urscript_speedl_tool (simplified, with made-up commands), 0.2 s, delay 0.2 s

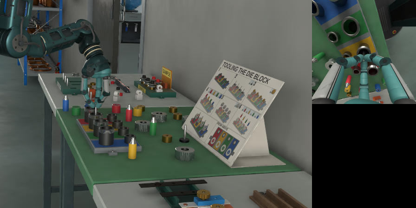R -175 394 1625, 1 100 -1, -81 2 59, 2, tips 0 -9 152, 8 5 152, -8 5 152. Base. Camera 1296, 1 23 97, 100 -6 0

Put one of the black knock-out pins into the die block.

speedl(in_tool([-0.001, 0.000, 0.026, 0.00, 0.00, 0.00]), a=5)
rq_move(251)
set_thumb([0.000, 0.000, 0.000])
set_index([0.000, 0.000, 0.000])
set_middle([0.000, 0.000, 0.000])
set_base([0.000, 0.000, 0.00])
